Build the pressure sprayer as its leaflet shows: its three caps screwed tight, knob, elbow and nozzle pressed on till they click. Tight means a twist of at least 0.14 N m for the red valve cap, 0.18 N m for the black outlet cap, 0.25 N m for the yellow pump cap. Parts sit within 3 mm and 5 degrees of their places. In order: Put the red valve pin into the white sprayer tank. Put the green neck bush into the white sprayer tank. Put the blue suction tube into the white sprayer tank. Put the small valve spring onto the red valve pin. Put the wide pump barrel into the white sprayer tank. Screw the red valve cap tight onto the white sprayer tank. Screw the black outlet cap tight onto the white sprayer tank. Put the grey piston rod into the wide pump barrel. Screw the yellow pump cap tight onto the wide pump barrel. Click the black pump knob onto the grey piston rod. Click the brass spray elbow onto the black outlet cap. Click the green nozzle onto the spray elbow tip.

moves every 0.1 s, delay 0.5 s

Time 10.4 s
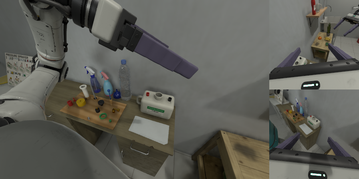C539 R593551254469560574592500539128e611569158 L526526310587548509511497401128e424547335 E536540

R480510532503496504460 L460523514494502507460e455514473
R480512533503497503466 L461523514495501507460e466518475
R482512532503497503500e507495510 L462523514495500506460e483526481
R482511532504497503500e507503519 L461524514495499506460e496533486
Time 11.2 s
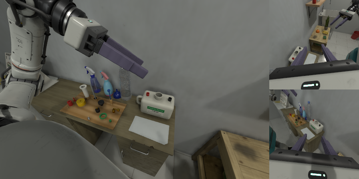C539 R583557271460554574589504546066e614565160 L505537317581558501509488401055e404555323 E536540

R476522546502499501500 L446534521496493508500e477511465
R478523547 L447534521497492508500e477507464
R479524547500501500500 L447536521497491507500e477503461
R479524546500502499500 L446536522498490507500e477499459
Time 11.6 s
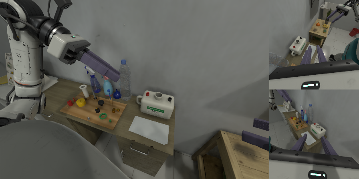C540 R572565291453549574586506551066e617572179 L481552326575566498514480403024e400574311 E536540

R480525545500502498500 L446536522499488507500e479495459
R481526545499503498500 L446536522500487506500e480491458
R483527546498503498500 L446537522500486506500e481487458
R483527546498504497500 L446537522501485506500e488493465
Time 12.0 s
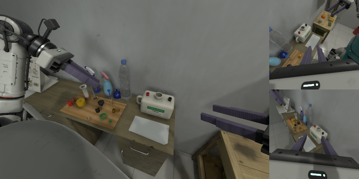C539 R562575311452548574585506552066e613582200 L458567335569573502527477407024e390578294 E536540

R484527545498505496500 L446537522502483506500e497503474
R485528543497505496500 L446538522503482505500e502509479
R487525538497505497500 L446538522503482505500
R490522533497505497500 L446538522504481505500
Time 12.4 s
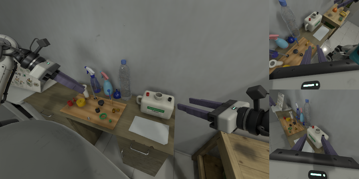C539 R553586331455550574587505549066e605586218 L434582344561578513545479413024e381574276 E536540

R492518527498504497500 L447538522505479505500e511519487
R493514521498503497500 L448538522505478504500
R497508512 L453535520505480504500
L459530516505483504500
